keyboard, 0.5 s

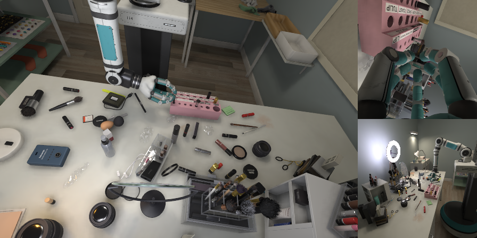R 46 540 537, 96 27 -6, 18 -76 -62, 26, tips 0 -21 147, 19 -6 147, 12 17 147, -12 17 147, -20 -6 146. Base. Camera 661, 12 80 59, 99 -14 0

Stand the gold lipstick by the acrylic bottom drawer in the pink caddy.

> a75 r16 s78 k7 q8 j17 z9 thumb 0 -4 1 index 5 -2 0 middle 3 4 0 ring -3 4 0 little -5 -2 0
